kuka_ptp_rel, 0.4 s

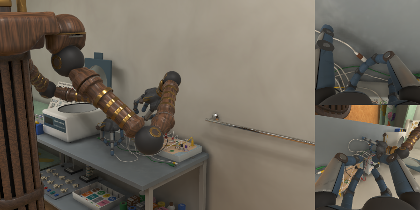R joints 78 50 -81 122 94 -88 -3, 533 -199 290, 0 70 -71, 71 50 49, 44, tips 0 -32 179, 32 0 179, 0 32 179, -32 0 179. L joints 45 57 -105 106 54 -86 25, 569 105 26, 0 -1 -100, -75 66 -1, 0, tips 0 8 163, 126 0 173, 0 -8 163, -124 0 173. Torso joints 432. Base. Camera -650 -1413 755, 71 66 -24, 68 -73 -1

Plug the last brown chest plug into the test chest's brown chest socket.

R: PTP_REL {A1 -11.21, A2 2.10, A3 2.71, A4 0.44, A5 -2.71, A6 4.31, A7 9.23}
R: GRIP(44.1)
L: PTP_REL {A1 3.54, A2 -1.67, A3 7.83, A4 4.35, A5 8.28, A6 -1.23, A7 5.20}
L: SET_index({index_x -4.3, index_y 0.0, index_z 2.2})
L: SET_ring({ring_x 4.9, ring_y 0.0, ring_z 2.0})
